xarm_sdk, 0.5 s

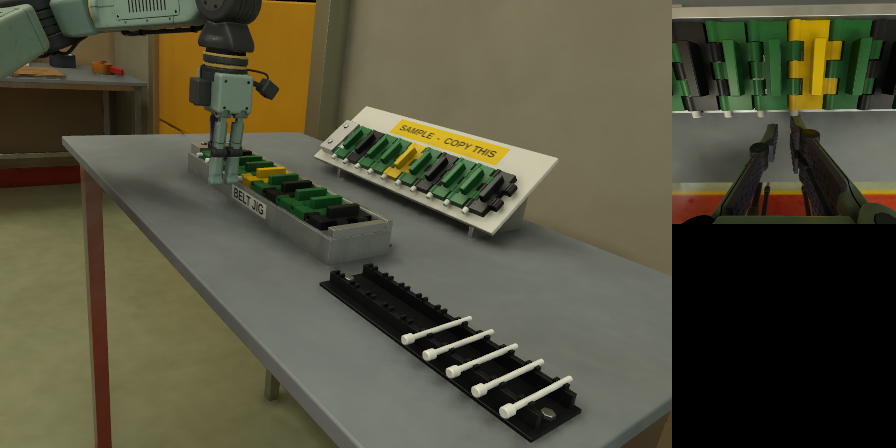R 594 -6 53, -1 1 -100, -3 -100 -1, 15. Base. Camera 243 -734 269, 59 73 -34, 80 -60 11
arm.set_servo_cartesian([594.4, -6.4, 52.6, -179.7, 0.7, -1.8])
arm.set_gripper_position(110)
base.move(0.0, 0.0, 0.0)

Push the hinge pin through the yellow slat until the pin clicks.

arm.set_servo_cartesian([573.7, -40.3, 56.0, -179.7, -0.1, -1.3])
base.move(0.3, 0.0, 0.0)
